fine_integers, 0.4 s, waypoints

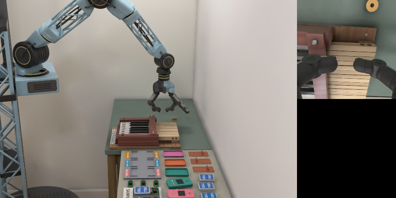R 694 -225 112, 0 0 -100, 96 -30 0, 23, tips 0 -26 157, 30 119 162, 0 21 159, -30 123 159. Camera 5 -2009 833, 30 90 -32, 95 -32 0
69438,-22544,11239,25272,18620,-1,2312,0,-2586,15702,3034,11877,16214,0,2056,15859,-3034,12270,15887

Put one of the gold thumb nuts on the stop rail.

76259,-16851,7756,25175,18653,69,2584,0,-2709,15673,3034,12182,15910,0,2365,15980,-3034,12458,15742
